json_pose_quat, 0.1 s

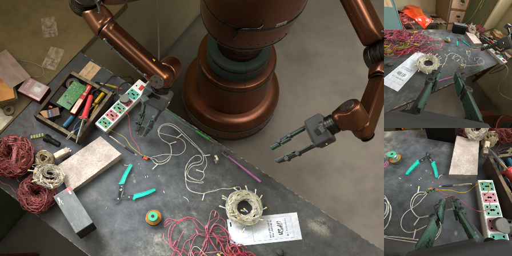R 472 -491 65, 37 -42 -83, -59 -79 14, 20. L 680 -52 175, 13 -81 -57, -99 -16 0, 38. Camera 1213 -481 1686, -40 9 -91, 17 99 3
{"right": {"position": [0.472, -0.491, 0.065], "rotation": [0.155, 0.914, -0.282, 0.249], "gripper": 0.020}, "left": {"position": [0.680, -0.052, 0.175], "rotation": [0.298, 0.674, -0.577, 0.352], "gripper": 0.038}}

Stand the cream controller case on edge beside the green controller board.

{"right": {"position": [0.487, -0.486, 0.069], "rotation": [0.129, 0.964, -0.201, 0.115], "gripper": 0.000}}
